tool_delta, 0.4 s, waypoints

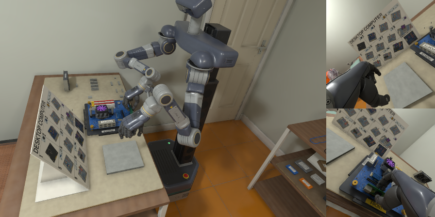R -93 713 959, -2 100 -5, -95 -3 -31, 15, tips 15 32 123, 24 62 125, 6 61 125, -10 41 58, -22 40 54. L -57 617 635, 0 100 0, 94 0 34, 40, tips 15 -9 124, 15 -84 126, 6 -44 74, -10 -40 66, -21 -39 60. Base. Camera 797, 8 58 81, 99 -14 0

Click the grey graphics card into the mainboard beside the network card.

R502501468500500500501t500499500i500501500m500501500r500500506l501499506 L500500500500500500501t499500500i500499500m500500499r500500499l500500500 B500500500
